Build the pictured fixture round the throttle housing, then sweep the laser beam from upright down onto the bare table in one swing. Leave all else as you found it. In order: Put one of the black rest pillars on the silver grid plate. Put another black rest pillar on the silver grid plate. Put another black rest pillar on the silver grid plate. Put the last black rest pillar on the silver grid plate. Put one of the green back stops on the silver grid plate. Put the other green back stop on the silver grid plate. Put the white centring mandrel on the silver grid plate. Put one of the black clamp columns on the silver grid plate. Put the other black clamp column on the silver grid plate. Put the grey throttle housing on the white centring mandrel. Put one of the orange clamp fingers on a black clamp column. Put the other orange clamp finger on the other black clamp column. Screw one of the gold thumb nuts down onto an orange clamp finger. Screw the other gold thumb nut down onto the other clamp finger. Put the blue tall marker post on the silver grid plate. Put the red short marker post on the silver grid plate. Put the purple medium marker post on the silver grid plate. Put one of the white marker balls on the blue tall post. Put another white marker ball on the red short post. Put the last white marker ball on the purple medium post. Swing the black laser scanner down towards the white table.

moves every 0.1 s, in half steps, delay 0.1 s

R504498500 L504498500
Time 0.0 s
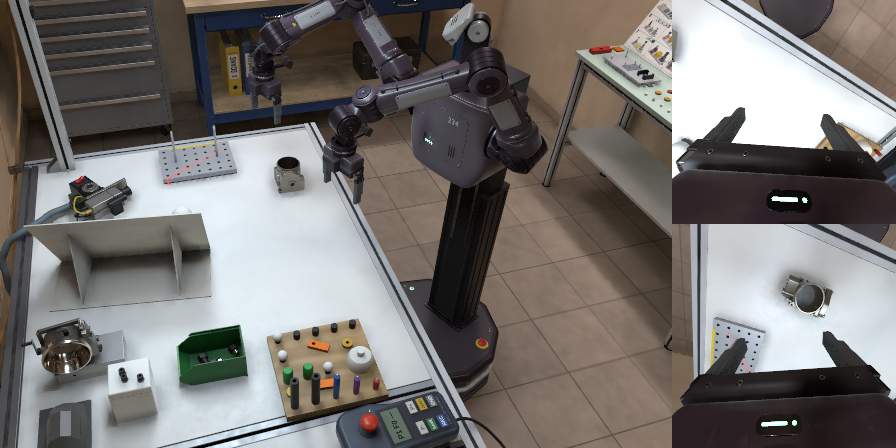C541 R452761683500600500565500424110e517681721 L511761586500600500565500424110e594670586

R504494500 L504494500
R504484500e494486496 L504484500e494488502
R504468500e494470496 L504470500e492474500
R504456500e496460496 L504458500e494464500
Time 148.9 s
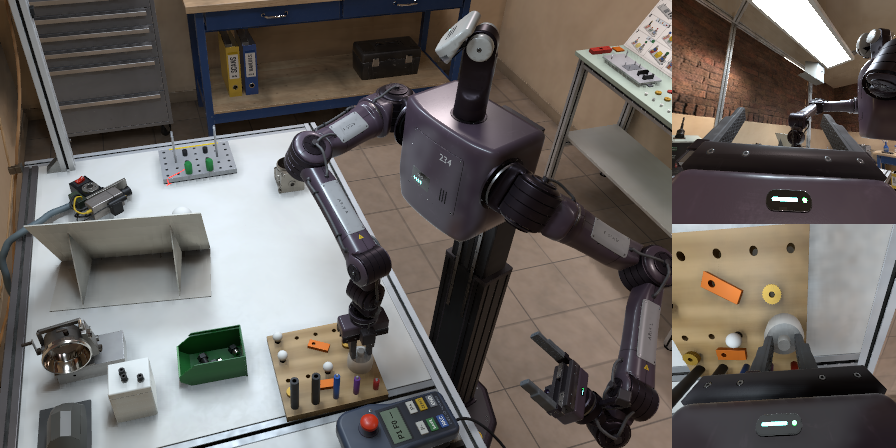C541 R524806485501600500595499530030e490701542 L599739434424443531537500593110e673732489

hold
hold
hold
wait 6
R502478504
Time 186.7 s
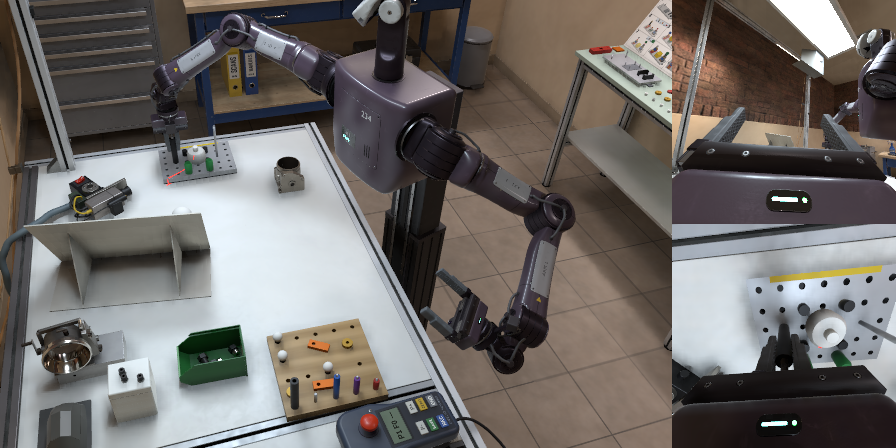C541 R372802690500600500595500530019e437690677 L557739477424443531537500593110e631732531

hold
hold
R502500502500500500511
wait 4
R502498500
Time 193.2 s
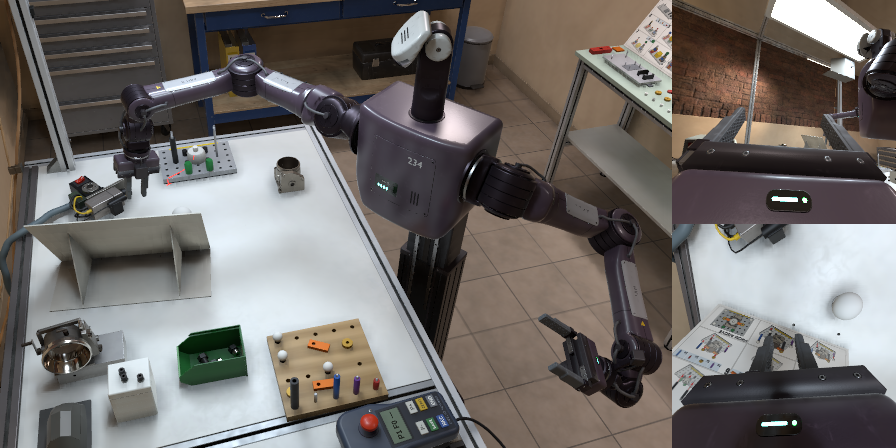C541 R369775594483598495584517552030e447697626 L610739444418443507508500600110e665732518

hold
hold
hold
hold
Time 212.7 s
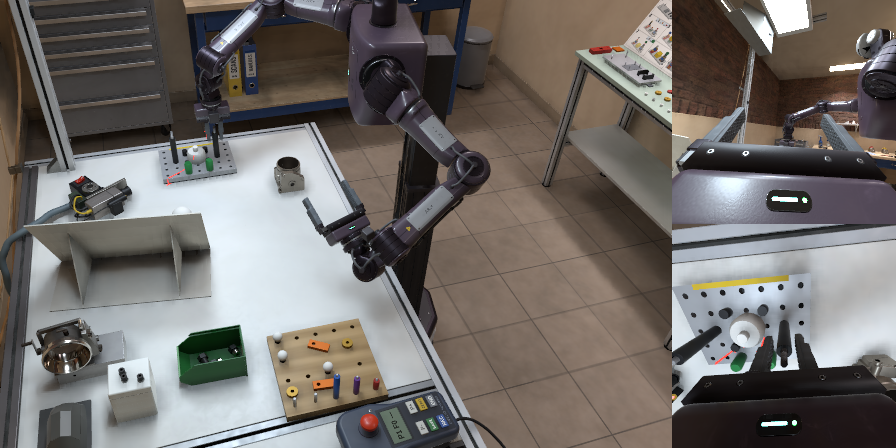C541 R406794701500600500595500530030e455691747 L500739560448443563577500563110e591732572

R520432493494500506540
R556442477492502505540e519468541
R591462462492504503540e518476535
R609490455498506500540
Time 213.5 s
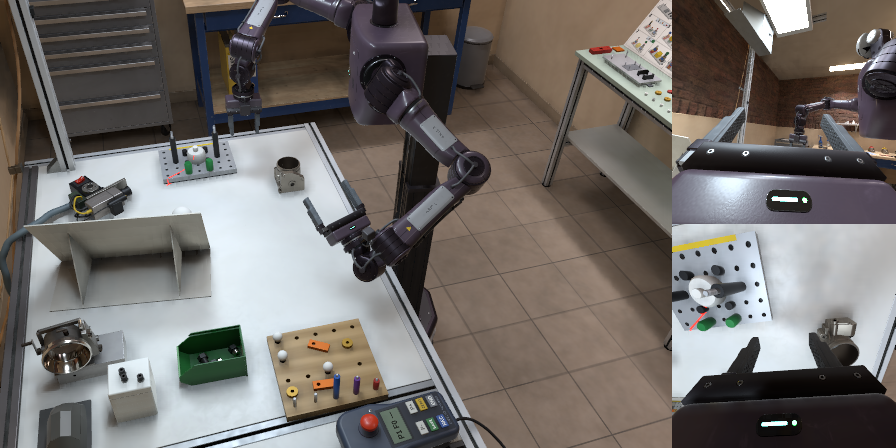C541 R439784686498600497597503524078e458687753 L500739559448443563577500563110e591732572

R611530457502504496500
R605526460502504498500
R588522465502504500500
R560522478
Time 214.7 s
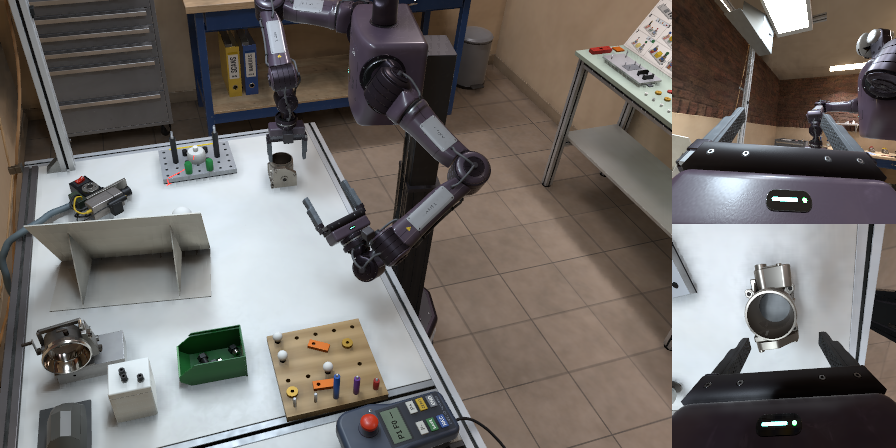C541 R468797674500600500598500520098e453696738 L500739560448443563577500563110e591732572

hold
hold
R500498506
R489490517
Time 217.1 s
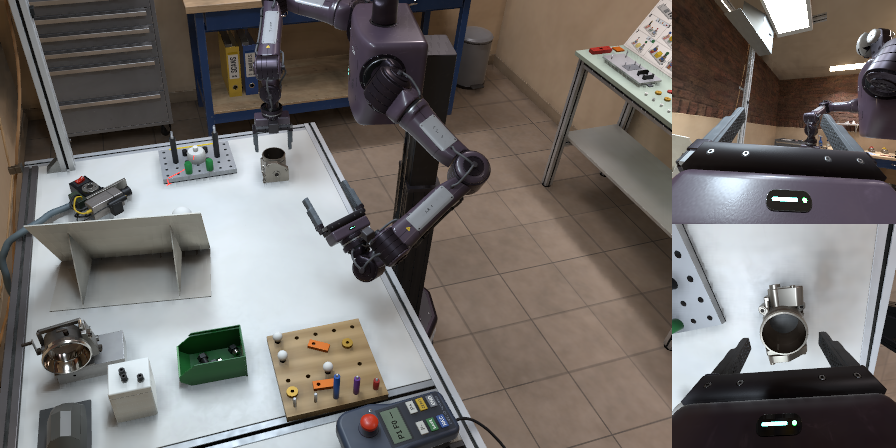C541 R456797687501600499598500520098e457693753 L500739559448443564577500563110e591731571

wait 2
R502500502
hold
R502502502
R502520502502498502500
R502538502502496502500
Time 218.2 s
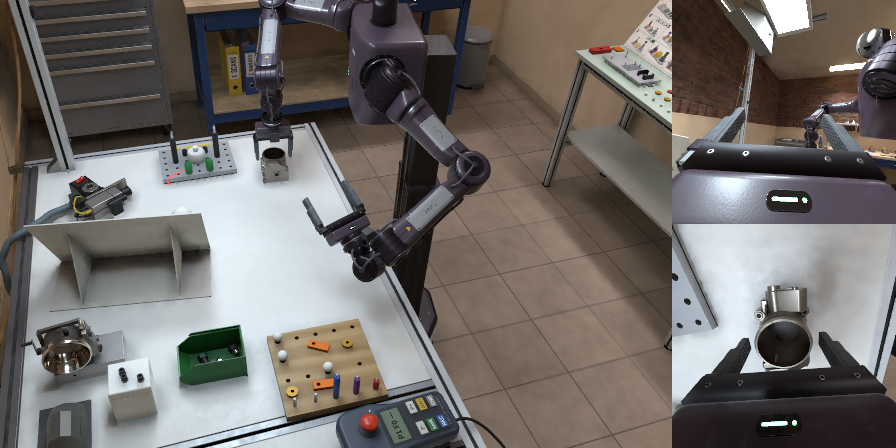C541 R456807687500600501597500522098e455698750 L499739560448443564577500563110e591732572

hold
R502498502500500500471
hold
hold
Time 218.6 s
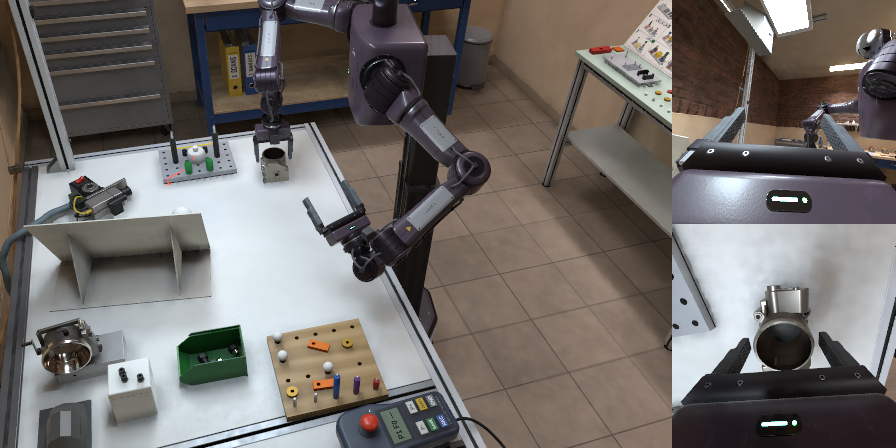C541 R456807687500600501597500522098e455698750 L500739560448443563577500563110e591732572

hold
hold
hold
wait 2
R502478502
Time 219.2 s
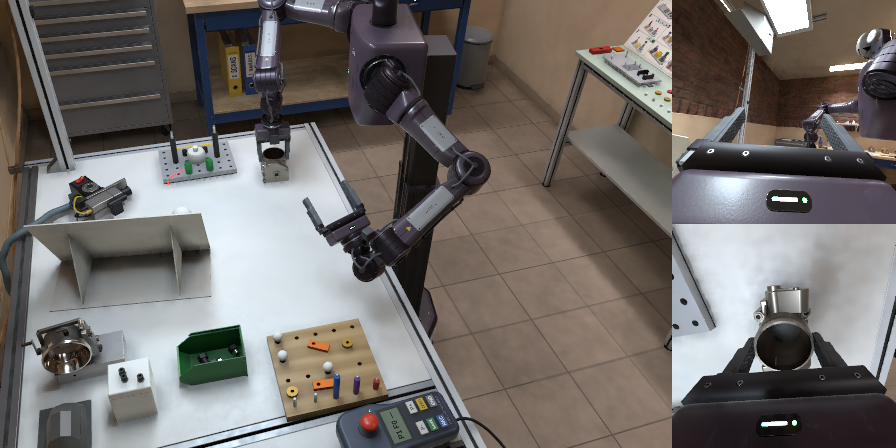C541 R456807687500600501597500522079e455698750 L500739560448443564577500563110e591732572

R498452502498500502500
R474422504494500504500
R449400507490498505500
R429390508488498507500e527442544
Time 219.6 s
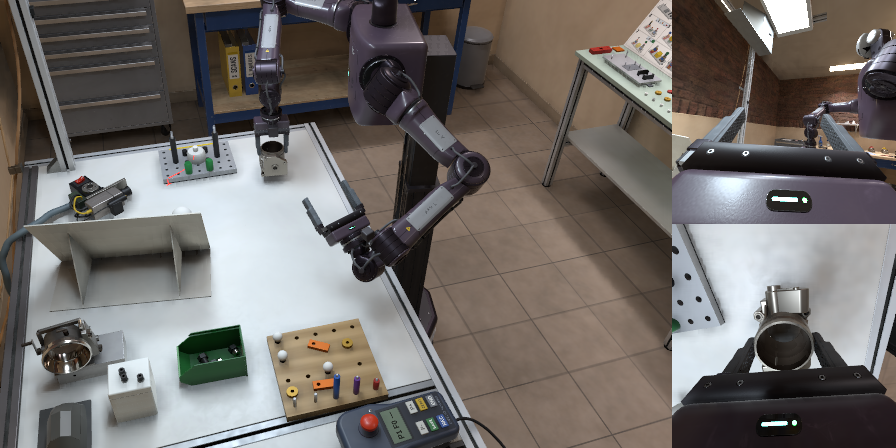C541 R454798687499600499597501522079e457693754 L499739559448443563577500563110e591732572

R419394509487498509500e528446538
R411398508485496509500e528458534
R407402508485496509500e524466526
R399412512487498511500e515472511
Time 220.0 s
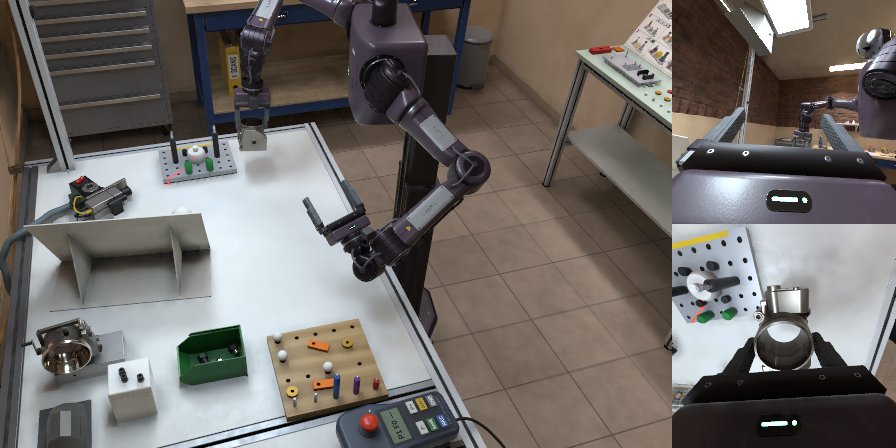C541 R436775689493599488597509524079e463682763 L500739560448443564577500563110e591732572

R391428513491498513500e504478494
R381462517497496514500e490488473
R375496518503496512500e473502448
R383536519512498505500e461516423
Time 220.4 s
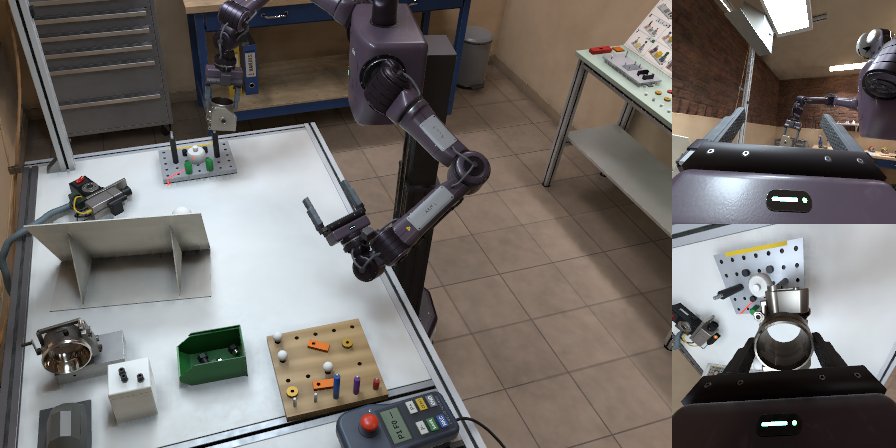C541 R412760691486597482595519526079e464677763 L500739560448443564577500563110e591732572

R403568518516498497500e454532403
R439584514517498489500e458544399
R471582510515500485500e470550408
R492562507511500487500e481544425
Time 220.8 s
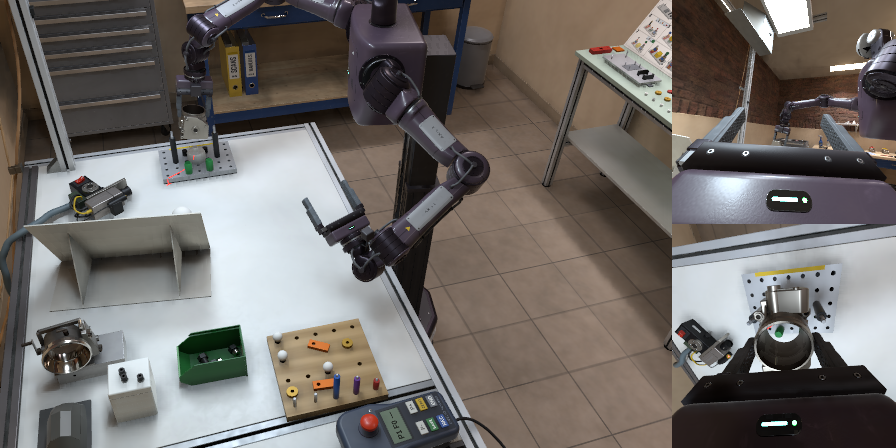C541 R389776694491599493595511530079e454686739 L499739559448443563577500563110e591731572

R502538506507500490500e489532445
R504524506504500492500e493526455
R506522506504500492500e495526460
R504512502e498518472
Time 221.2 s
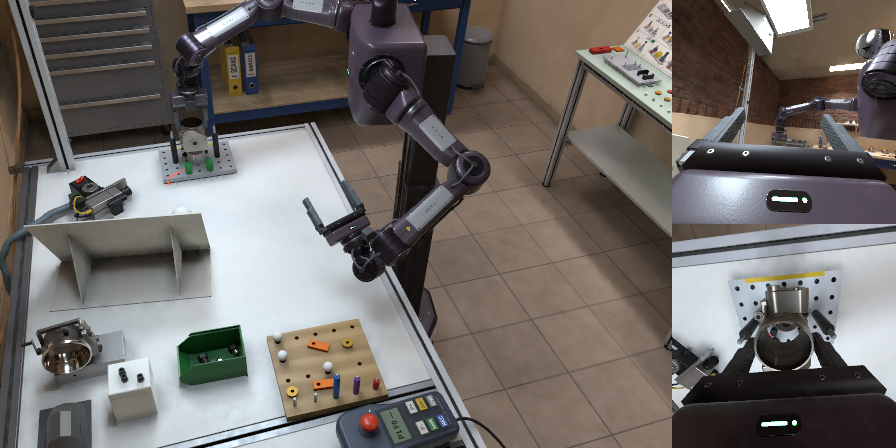C541 R389784695498600498595503530079e453691732 L500739560448443563577500563110e591731572

Re499508486
Le498504500
hold
hold
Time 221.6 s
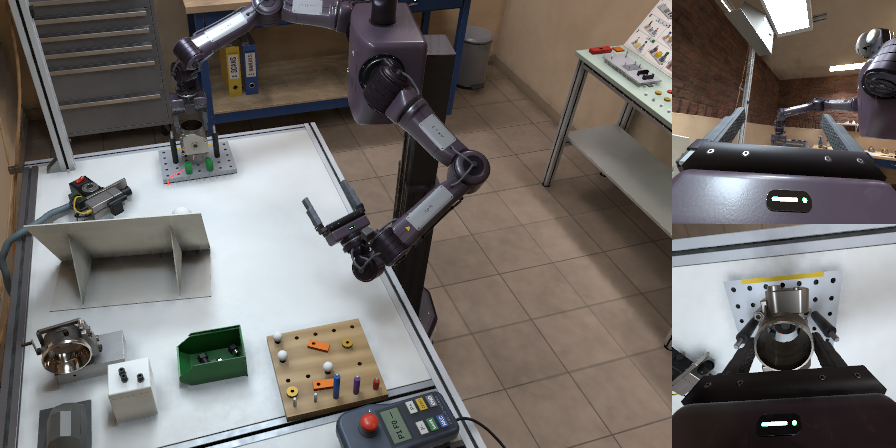C541 R389786695500600499595501530079e453693729 L499739560448443563577500563110e591731572

hold
hold
hold
R504498504
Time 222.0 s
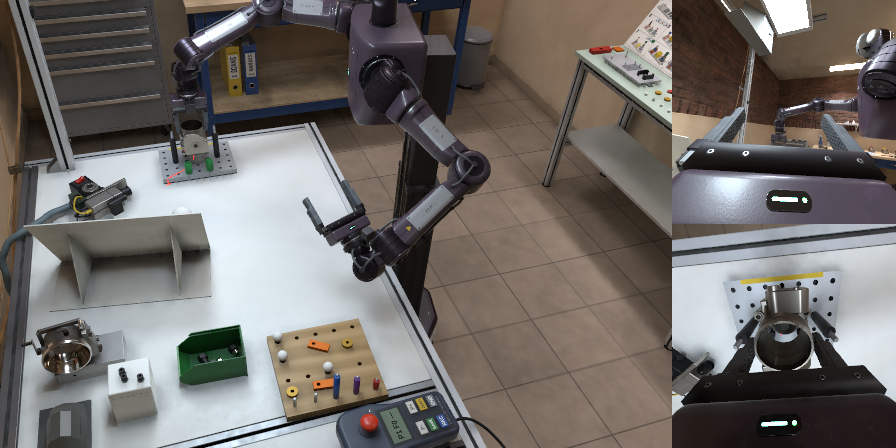C541 R389786695500600499595501530079e453693729 L500739560448443563577500563110e591731572

R506498504
R506502504
R504504504
R504506504
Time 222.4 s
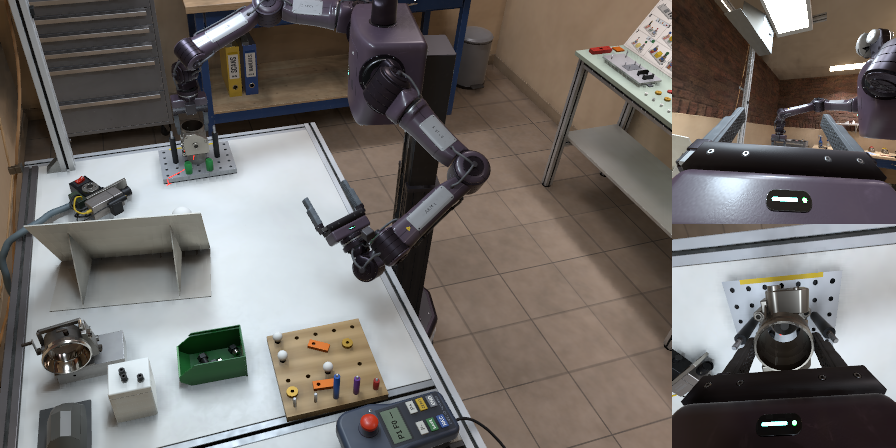C541 R389787695500600499595501530079e453693730 L500739560448443564577500563110e591731572

R504506502
R504506502
R504506502
R504506502
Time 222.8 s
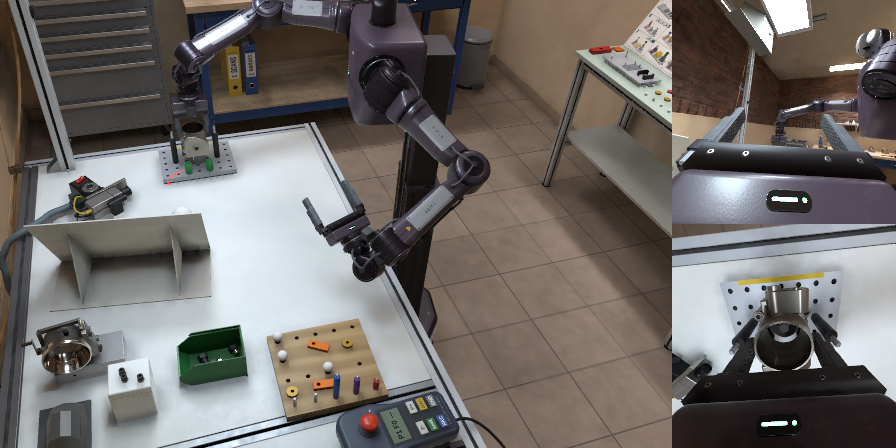C541 R389789696500600499595501530079e453694730 L499739560448443563577500563110e591731572

R504506502
R504506502
R504508502
R504508502
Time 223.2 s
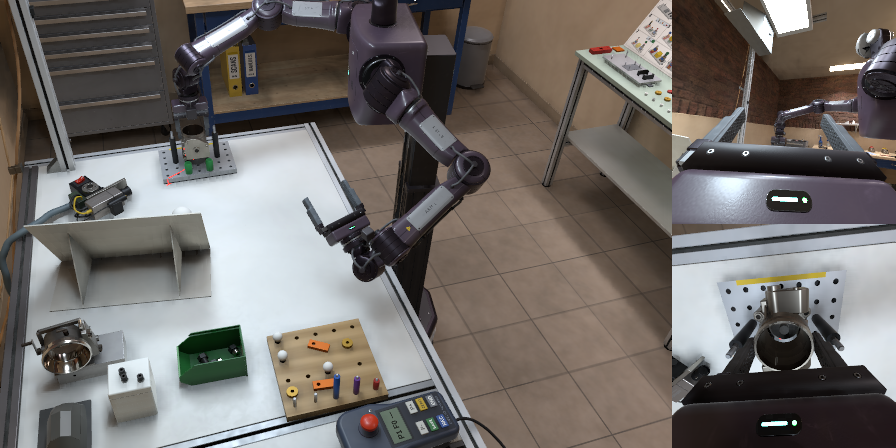C541 R389792695500600499595501530079e453696729 L500739560448443564577500563110e591731572

R504506502
R502504502
R502506502
R504506502
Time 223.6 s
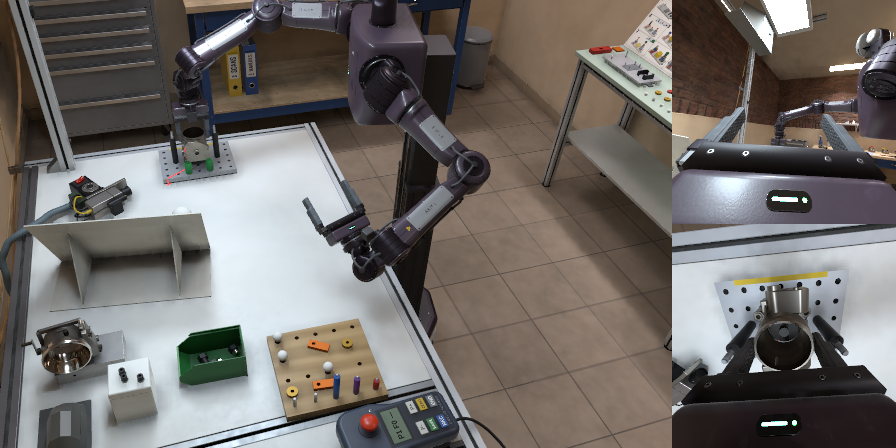C541 R389794696500600499595501530079e452698728 L500739560448443564577500563110e591731572

R504506502
R504506502
R504508502
R504496502
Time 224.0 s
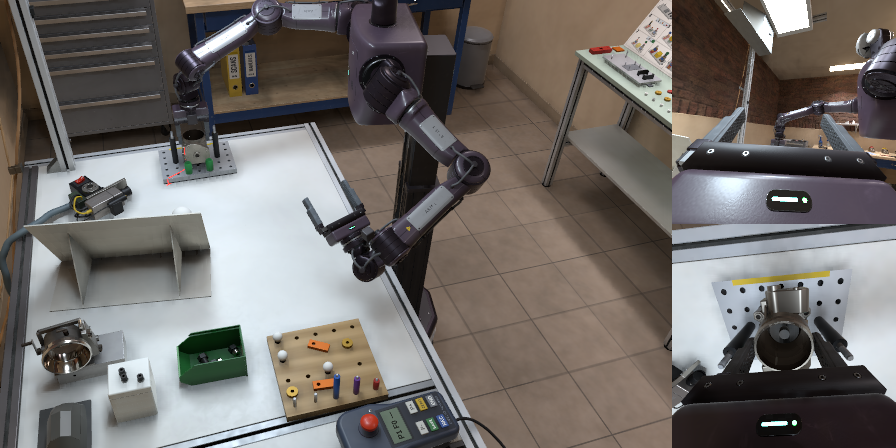C541 R389796695500600499595500530079e452699727 L500739560448443564577500563110e591731572

hold
hold
hold
hold
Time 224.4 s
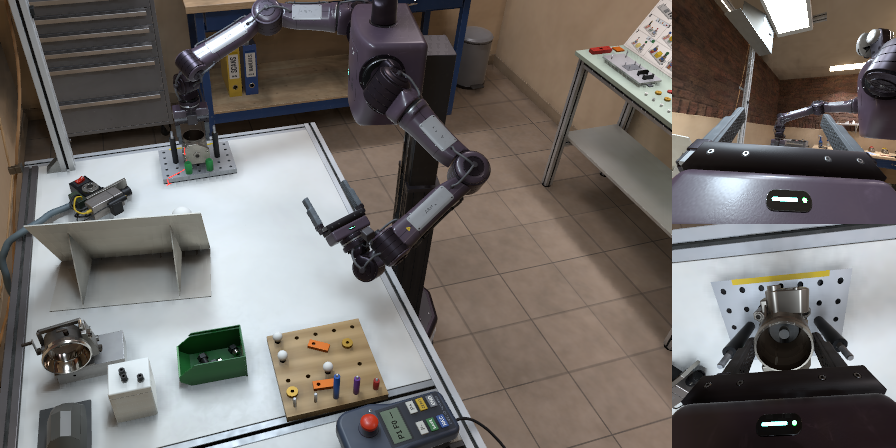C541 R389796695500600499595500530079e452699728 L499739560448443564577500563110e591731572

hold
R504498504500500500510
R504498504500500500508
hold
hold
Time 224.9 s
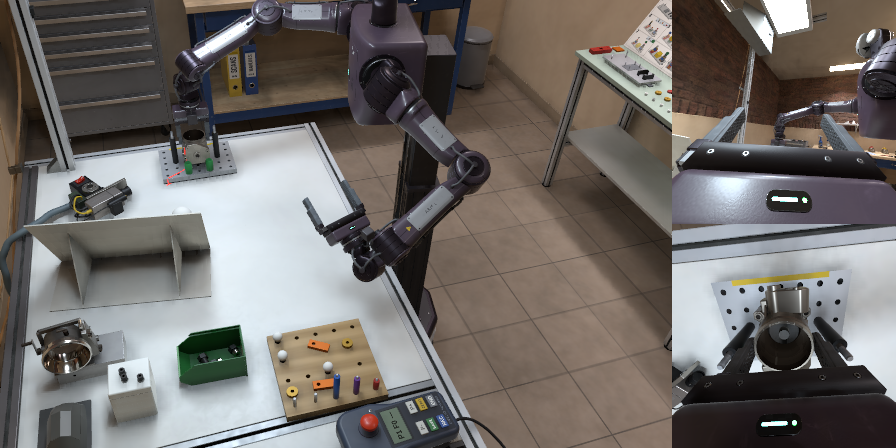C541 R389796696500600500595500530079e452699728 L500739559448443563577500563110e591731572

hold
hold
hold
hold
R504480502
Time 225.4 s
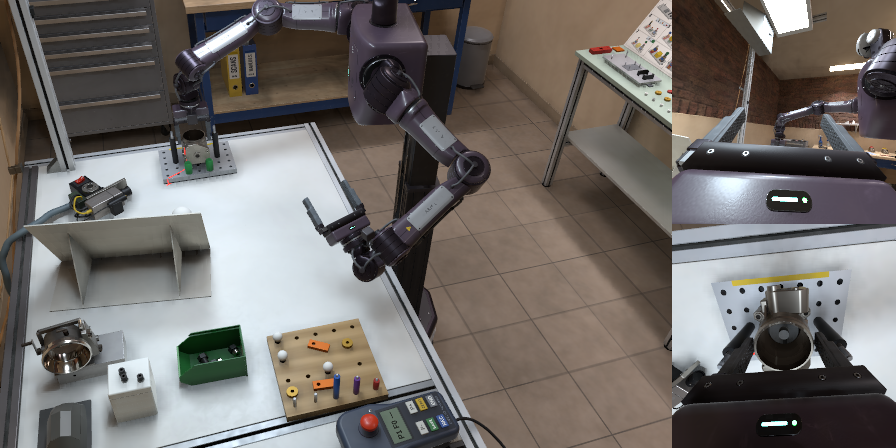C541 R389796696500600499595500530087e452699728 L500739560448443564577500563110e591731572

R504460500
R510444495498500502500
R525440484498498504500
R553456461498492506500
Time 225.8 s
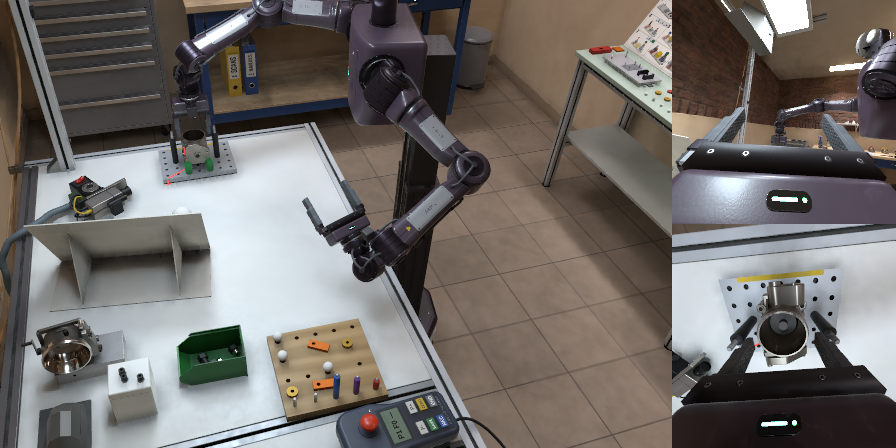C541 R391785693498600498595502531087e453692733 L500739560448443564577500563110e591731572

R580478437498488504500
R593500424498488500500
R595516422500488498500e497500478
R597528422502488496500
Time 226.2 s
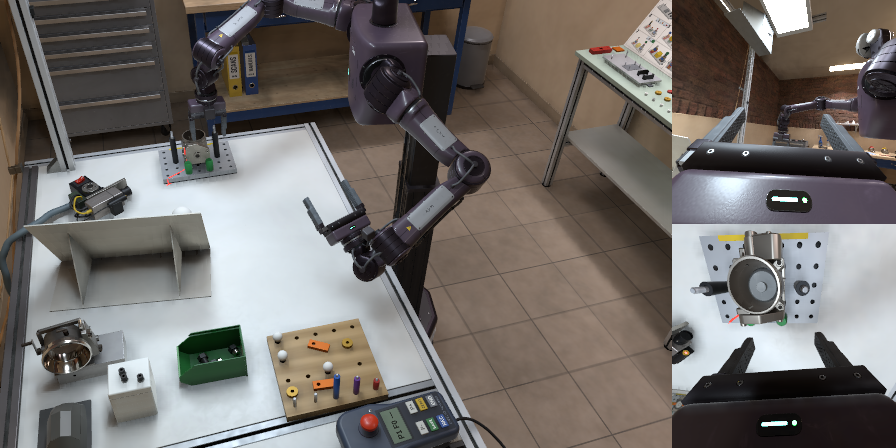C541 R407784680497600497592504538087e454689737 L500739560448443564577500563110e591731572

R595528424504488496500
R597528426502486496500
R597528426500486496500
R597528426500488498500
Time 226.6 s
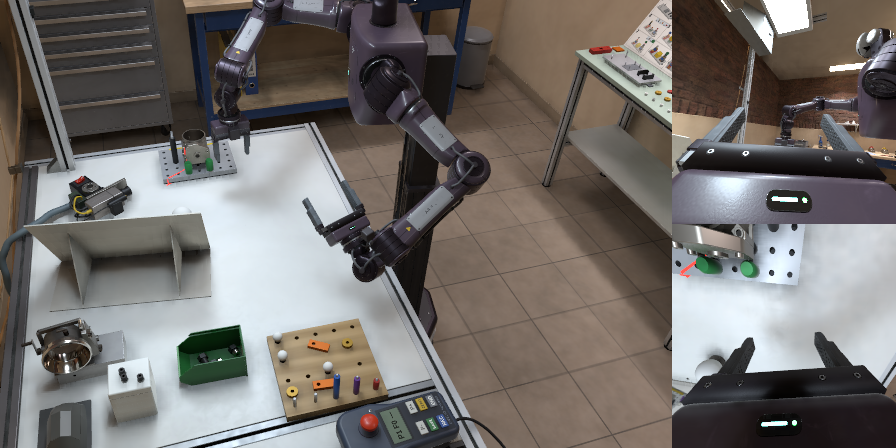C541 R431791661500600500588501548087e453693726 L500739559448443564577500563110e591731572

R595528424500488500500
R589526425500488500500e508518428
R580526435500488498500
R561518452500492500500
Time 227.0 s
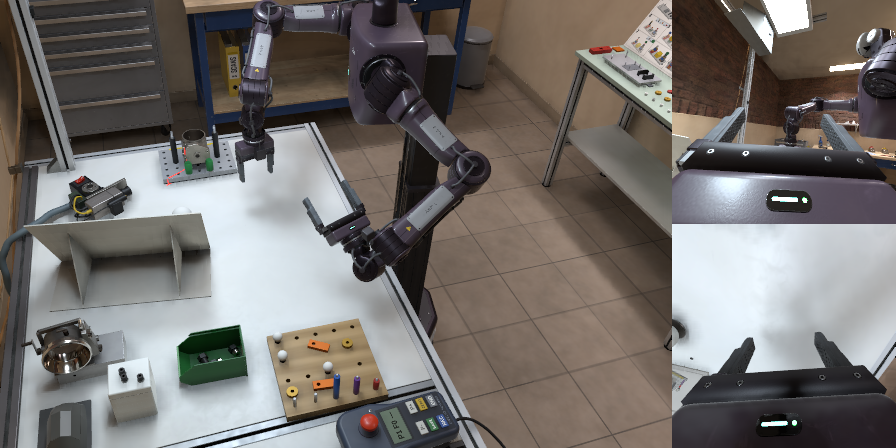C541 R450797644500600500583500556087e455697712 L500739559448443563577500563110e591731572

R540512470500496500500
R521504489
R506500500498498500500
hold
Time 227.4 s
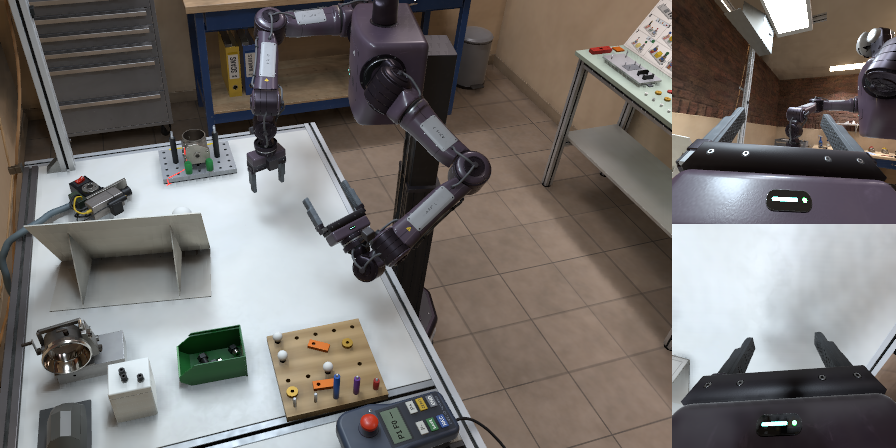C541 R455799640500600500582500558087e456699707 L500739560448443563577500563110e591731572

hold
hold
B501504504
B504510510
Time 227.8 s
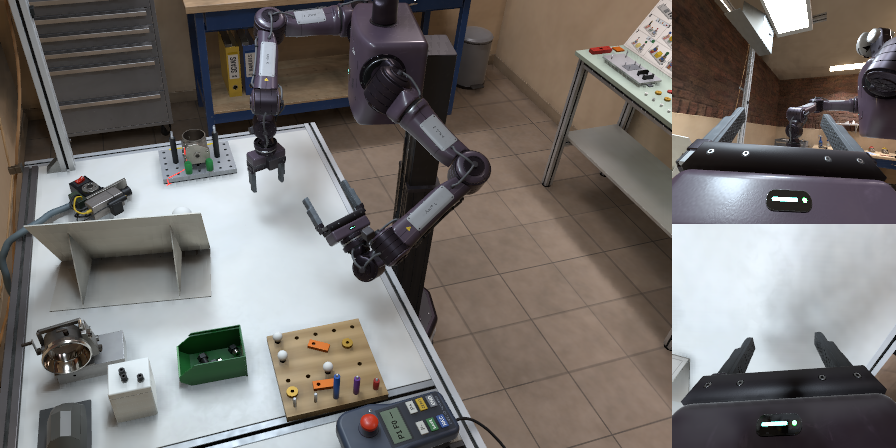C541 R455799640500600500581500558087e456699708 L500739559448443563577500564110e591731572

B507517517
B509524523
B511532529
B513537535
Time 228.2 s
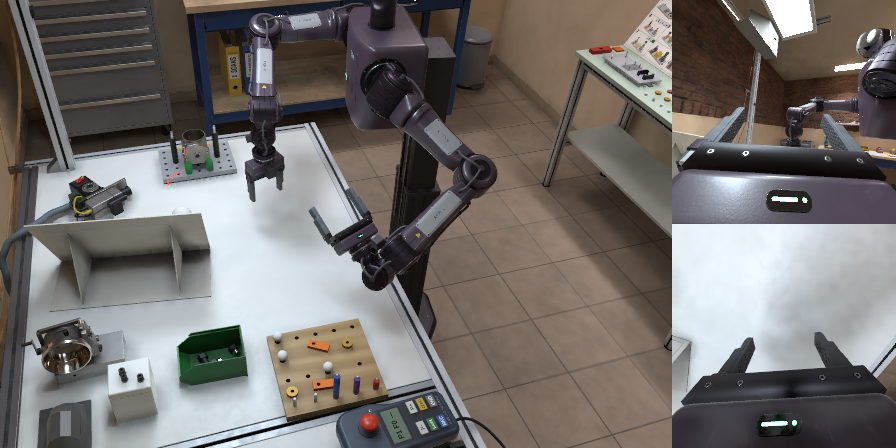C541 R455799626500600499578500563087e452699696 L504739548444443560573500568110e594731566

B515542540
R504498502 B516546544
B517550548
B518553550
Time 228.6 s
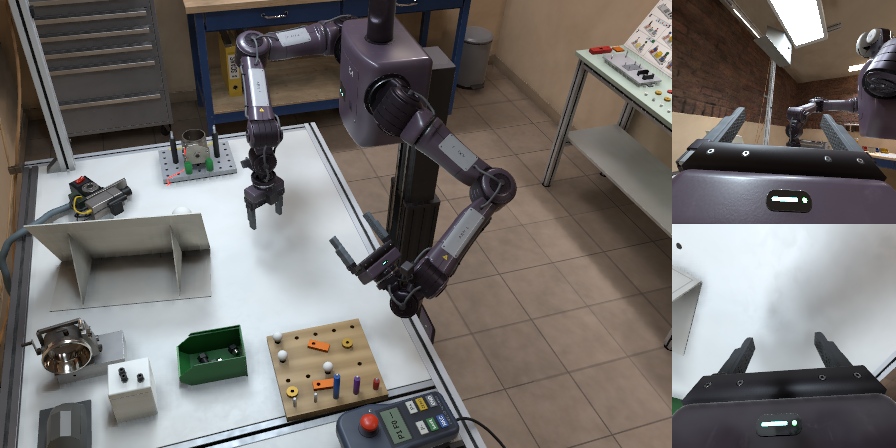C541 R459799589500600500568500574087e446699655 L519739520436443552563500578110e606731550

B519555552
B519555553
B518554552
B518553551
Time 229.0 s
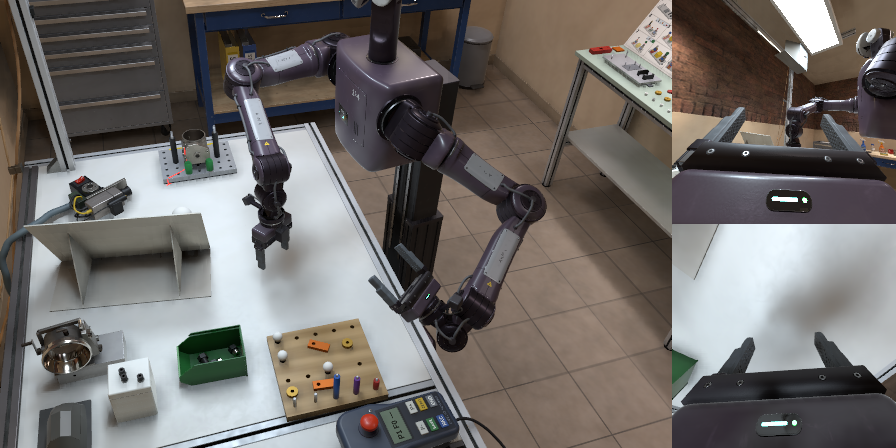C541 R469799550500600500555500584087e445699614 L539739491428443540549500587110e621731535

B517551549
B516549546
B515544542
B514539538
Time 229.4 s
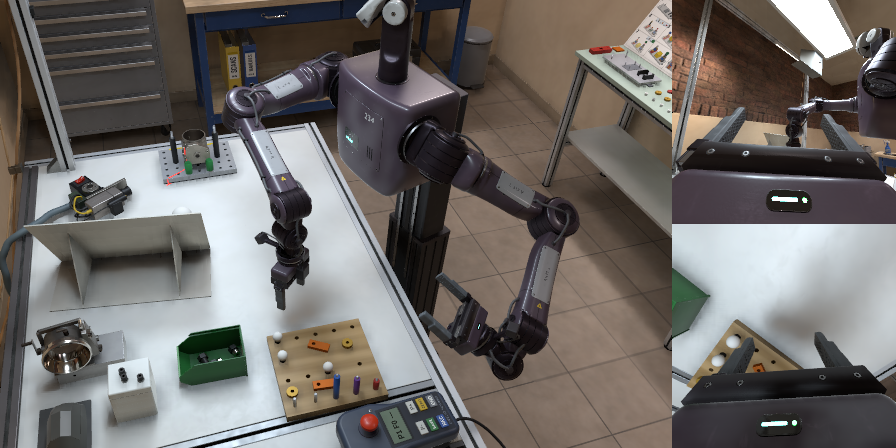C541 R482799521500600500544500590087e449699586 L559739471424443531538500592110e632731527

B512534532
B510527526
B508520520
B505513513
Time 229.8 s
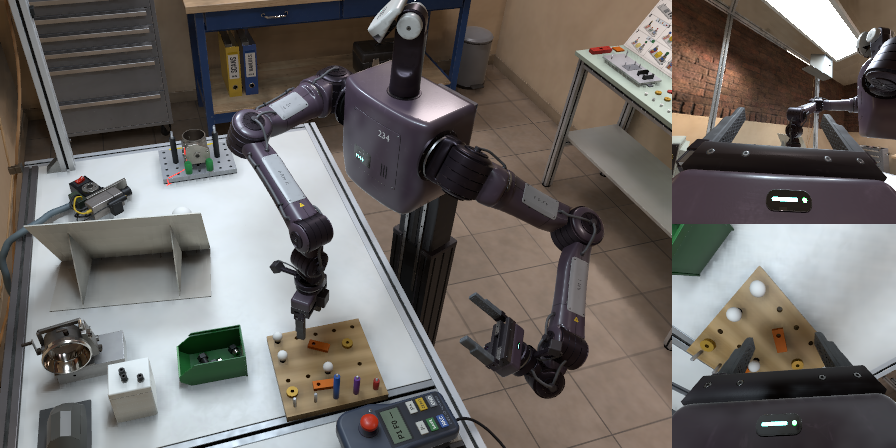C541 R494799501500600500535500594087e455699560 L575739458421443524529500596110e643731520

B502507506
hold
hold
hold
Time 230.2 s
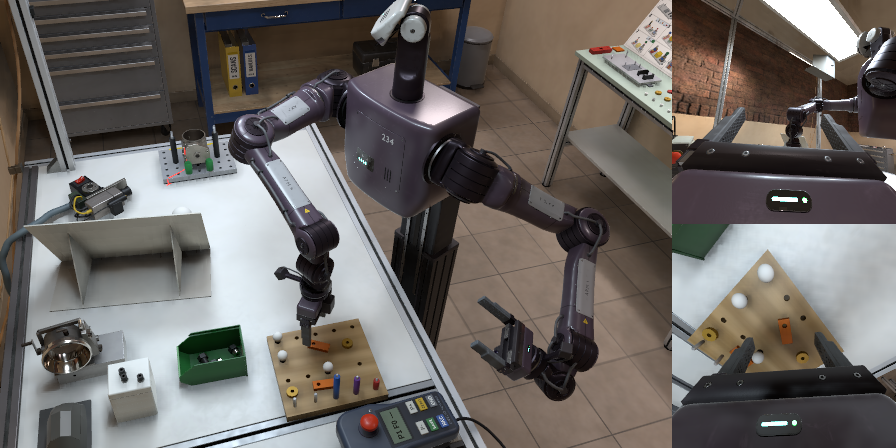C541 R496799498500600500534500594087e457699554 L578739457421443523528500596110e646731519

hold
hold
hold
hold
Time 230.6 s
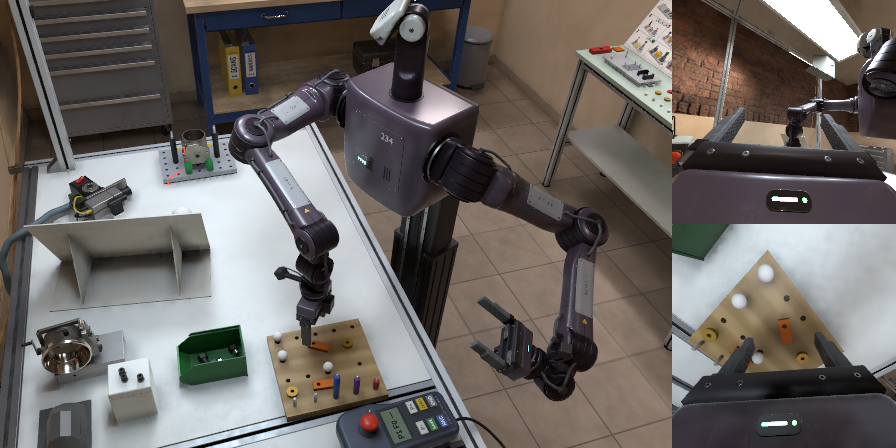C541 R496799498500600500534500594087e458699554 L578739456421443523528500596110e646731518

hold
hold
R500508504500496500460
R498516504500490500460
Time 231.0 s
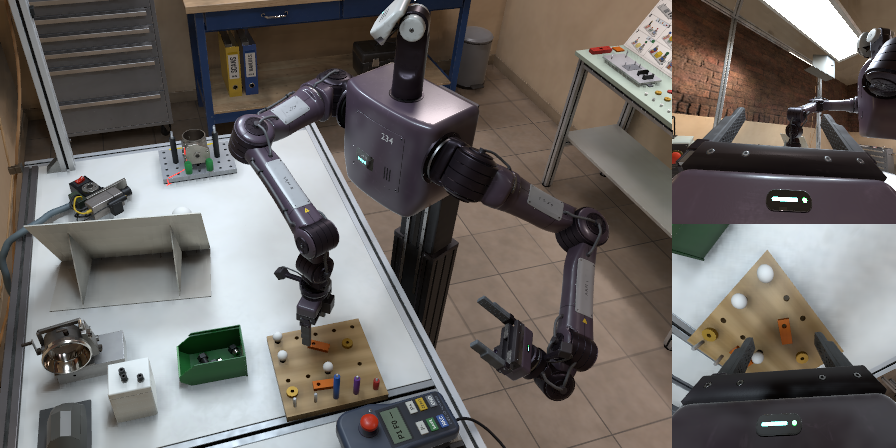C541 R496799498500600500534500594087e457699554 L578739457421443523528500596110e646731519

R498520504500490500460
R500520504500492500460
R502520504500496500470
R500518504
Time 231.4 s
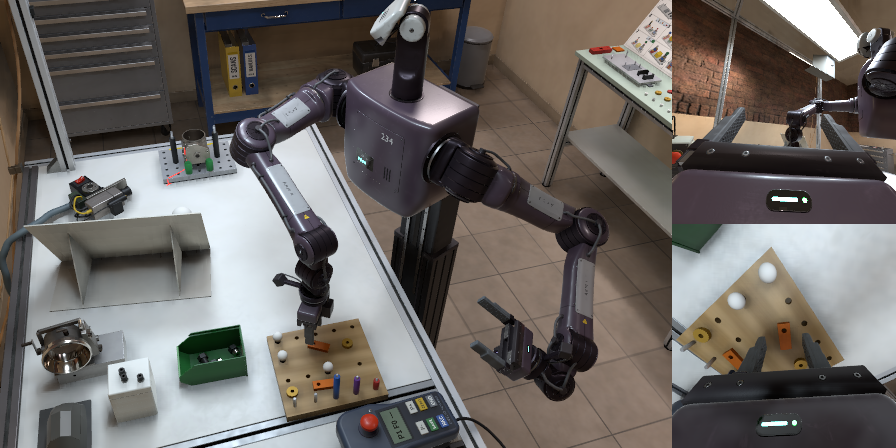C541 R495804498500600500527500596046e458701553 L578739456421443523528500596110e646731518

R500510504
hold
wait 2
R500500502
hold
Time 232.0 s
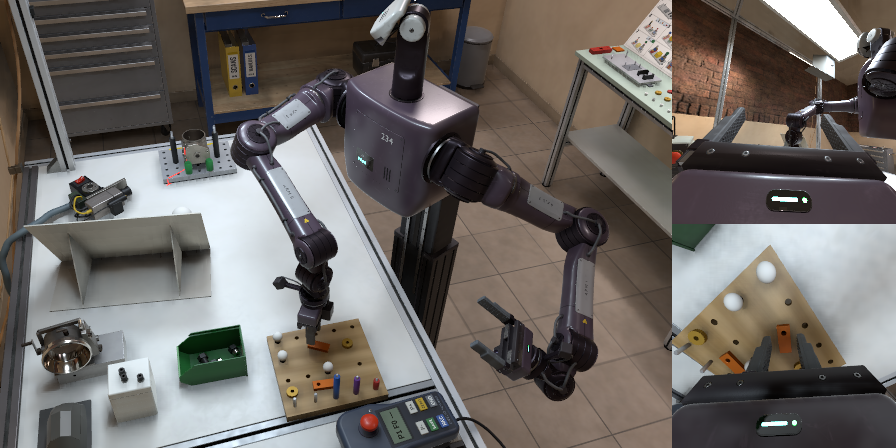C541 R495806498500600500527500596036e459702553 L578739456421443523528500596110e646731518

hold
hold
R500516504498498500500
R500532504
R500538502
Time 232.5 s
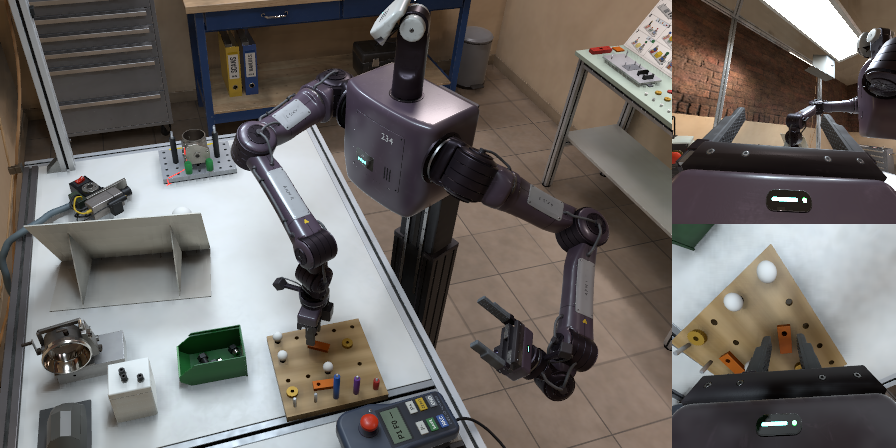C541 R495807498500600500527500596036e459703553 L578739456421443523528500596110e646731518

R502534502
R502520502
R500506504500500502500
hold
